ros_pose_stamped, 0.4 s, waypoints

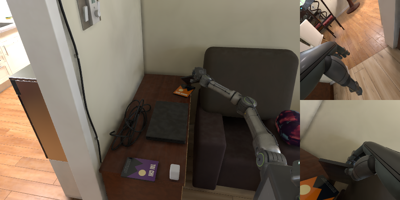R 477 -1093 904, 24 -66 -71, 11 -71 70, 8, tips 18 45 147, 27 70 149, 7 71 149, -12 51 66, -26 49 60. L 729 265 635, 0 0 -100, -100 0 0, 114, tips 18 13 147, 25 -124 148, 5 -125 149, -15 -125 145, -33 -123 122. Camera 516 510 1719, 18 -81 -56, -98 -20 -3
right_pose: {position: {x: 0.4770, y: -1.0926, z: 0.9044}, orientation: {x: 0.920, y: 0.095, z: 0.092, w: 0.370}}
right_gripper: {position: 0.0076}
right_thumb: {thumb_x: 0.0184, thumb_y: 0.0448, thumb_z: 0.1474}
right_index: {index_x: 0.0269, index_y: 0.0698, index_z: 0.1491}
right_middle: {middle_x: 0.0074, middle_y: 0.0706, middle_z: 0.1490}
right_ring: {ring_x: -0.0120, ring_y: 0.0508, ring_z: 0.0664}
right_little: {little_x: -0.0261, little_y: 0.0494, little_z: 0.0603}
left_pose: {position: {x: 0.7286, y: 0.2649, z: 0.6350}, orientation: {x: 0.707, y: -0.707, z: -0.002, w: 0.000}}
left_gripper: {position: 0.1142}
left_thumb: {thumb_x: 0.0179, thumb_y: 0.0126, thumb_z: 0.1470}
left_index: {index_x: 0.0251, index_y: -0.1241, index_z: 0.1484}
left_middle: {middle_x: 0.0048, middle_y: -0.1245, middle_z: 0.1491}
left_ring: {ring_x: -0.0149, ring_y: -0.1253, ring_z: 0.1446}
left_little: {little_x: -0.0334, little_y: -0.1230, little_z: 0.1224}

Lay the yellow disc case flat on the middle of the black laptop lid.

right_pose: {position: {x: 0.5038, y: -0.9691, z: 0.9031}, orientation: {x: 0.938, y: 0.056, z: 0.078, w: 0.332}}
right_gripper: {position: 0.0000}
right_thumb: {thumb_x: 0.0225, thumb_y: 0.0819, thumb_z: 0.1293}
right_index: {index_x: 0.0243, index_y: 0.0504, index_z: 0.1411}
right_middle: {middle_x: 0.0063, middle_y: 0.0536, middle_z: 0.1408}
right_ring: {ring_x: -0.0122, ring_y: 0.0510, ring_z: 0.0660}
right_little: {little_x: -0.0256, little_y: 0.0494, little_z: 0.0604}
left_pose: {position: {x: 0.7286, y: 0.2652, z: 0.6349}, orientation: {x: 0.707, y: -0.707, z: -0.001, w: 0.000}}
